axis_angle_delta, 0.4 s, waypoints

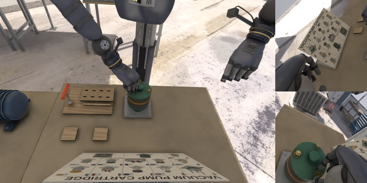R 429 38 997, 1 3 -100, 16 99 3, 8, tips 16 31 125, 16 64 125, 7 43 72, -10 41 64, -22 40 56. L 418 371 1150, 1 0 -100, -91 42 -1, 15, tips 17 -26 106, 17 -68 108, 7 -44 74, -10 -40 66, -21 -39 59. Base. Camera 865 143 1490, -65 -11 -75, -23 97 6

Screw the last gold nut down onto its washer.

right position: -0.1 0.0 0.2; rotation: 0.01 0.01 1.00 28.6; gripper: 0.8; thumb: -0.1 0.0 0.0; index: 0.0 -0.1 0.0; middle: 0.0 0.0 0.2; ring: 0.0 0.0 0.1; little: 0.0 0.0 0.2
left position: 0.0 0.0 0.0; rotation: 0.61 0.04 -0.79 0.2; gripper: 1.5; thumb: 0.0 0.1 0.1; index: 0.0 0.0 0.0; middle: 0.0 0.0 0.0; ring: 0.0 0.1 0.0; little: 0.0 0.0 0.0
base: 0.0 0.0 0.0
